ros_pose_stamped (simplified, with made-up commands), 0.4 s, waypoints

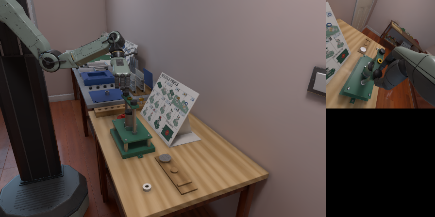R 379 517 1012, 0 0 -100, 99 -12 0, 18, tips 18 29 149, 21 80 150, 8 53 85, -14 50 75. Base. Camera 1431 277 1397, -84 36 -40, 38 93 3
pose: {position: {x: 0.3791, y: 0.5170, z: 1.0120}, orientation: {x: 0.748, y: 0.664, z: 0.002, w: 0.002}}
gripper: {position: 0.0184}
thumb: {thumb_x: 0.0184, thumb_y: 0.0290, thumb_z: 0.1488}
index: {index_x: 0.0211, index_y: 0.0798, index_z: 0.1504}
middle: {middle_x: 0.0083, middle_y: 0.0531, middle_z: 0.0851}
ring: {ring_x: -0.0135, ring_y: 0.0498, ring_z: 0.0755}
base: {forward: 0.0000, left: 0.0000, turn_left: 0.000}

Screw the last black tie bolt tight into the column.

pose: {position: {x: 0.3801, y: 0.5163, z: 1.0117}, orientation: {x: 0.749, y: 0.663, z: 0.003, w: 0.000}}
gripper: {position: 0.0066}
thumb: {thumb_x: -0.0016, thumb_y: 0.0377, thumb_z: 0.1489}
index: {index_x: 0.0412, index_y: 0.0710, index_z: 0.1505}
middle: {middle_x: 0.0082, middle_y: 0.0531, middle_z: 0.0843}
ring: {ring_x: -0.0135, ring_y: 0.0498, ring_z: 0.0747}
base: {forward: 0.0000, left: 0.0000, turn_left: 0.001}
